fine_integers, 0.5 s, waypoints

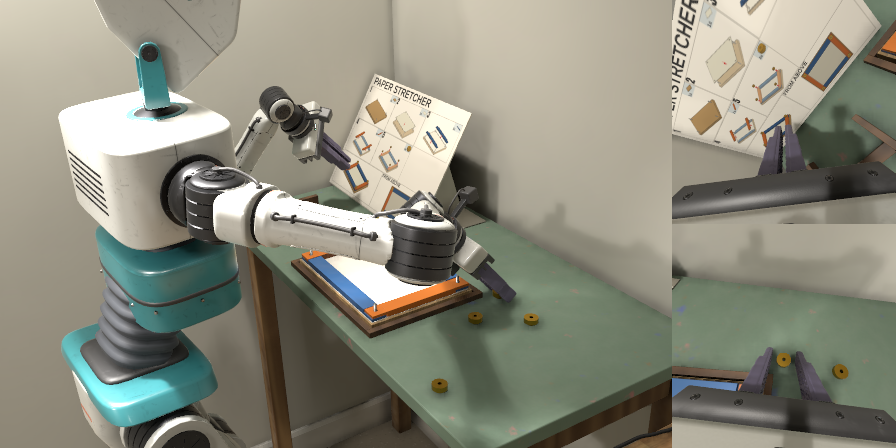R 558 -311 19, 63 -10 -77, -16 -99 0, 42. L 575 214 122, 68 10 -72, -55 -57 -61, 6. Base. Camera -365 -1206 771, 49 76 -43, 82 -56 -7
55817,-31143,1939,28934,-2307,10517,4167,57547,21377,12163,-23104,11366,-8497,600,0,0,0

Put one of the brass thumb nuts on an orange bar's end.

55802,-31119,2932,28936,-2285,10518,0,57548,21382,12160,-23101,11368,-8489,800,-18,-1,1
